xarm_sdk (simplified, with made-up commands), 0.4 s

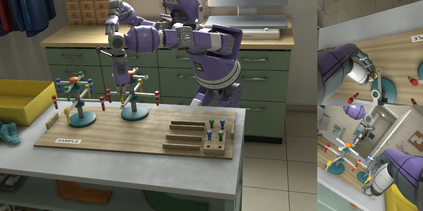R 354 -323 305, 31 22 -93, 76 53 38, 46, tips 15 16 124, 24 77 125, 6 77 125, -10 40 66. L 623 33 226, -29 -45 -84, -44 -72 53, 6, tips 15 -36 124, 23 -58 124, 6 -58 125, -10 -43 57. Base. Camera 1511 1238 934, -59 -65 -48, -70 71 -9
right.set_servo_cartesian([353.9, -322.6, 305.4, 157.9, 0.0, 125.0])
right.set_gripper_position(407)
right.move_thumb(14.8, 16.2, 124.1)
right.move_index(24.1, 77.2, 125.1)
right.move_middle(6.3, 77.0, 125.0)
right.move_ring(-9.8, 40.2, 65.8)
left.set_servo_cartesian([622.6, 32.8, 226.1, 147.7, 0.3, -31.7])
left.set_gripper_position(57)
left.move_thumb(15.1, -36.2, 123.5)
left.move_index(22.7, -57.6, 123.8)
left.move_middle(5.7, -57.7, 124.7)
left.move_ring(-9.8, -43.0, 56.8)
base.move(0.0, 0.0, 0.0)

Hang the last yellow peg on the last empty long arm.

right.set_servo_cartesian([353.9, -322.7, 305.2, 157.9, 0.0, 125.0])
right.set_gripper_position(404)
right.move_thumb(14.4, 16.0, 124.0)
right.move_index(24.1, 77.6, 125.2)
right.move_middle(6.3, 76.9, 125.0)
right.move_ring(-9.8, 40.1, 65.4)
left.set_servo_cartesian([621.2, 28.4, 226.6, 140.4, 1.3, -15.7])
left.set_gripper_position(0)
left.move_thumb(14.1, -39.1, 122.5)
left.move_index(23.4, -57.2, 123.8)
left.move_middle(6.4, -54.1, 123.1)
base.move(-0.1, 0.1, 0.0)
